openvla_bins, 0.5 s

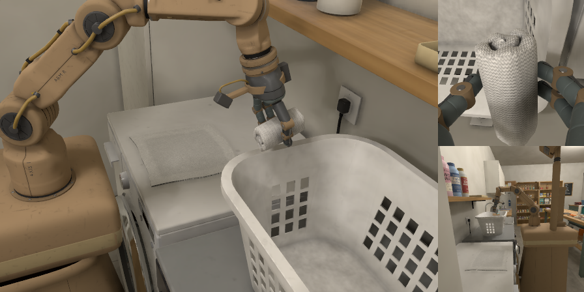R 104 -24 736, 29 81 52, -37 -40 84, 42, tips 0 -31 122, 10 25 123, -10 26 123. Camera 679, 3 -84 -54

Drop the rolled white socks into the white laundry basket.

140 172 111 129 149 141 64 128 127 129 128 128 128 128 128 128
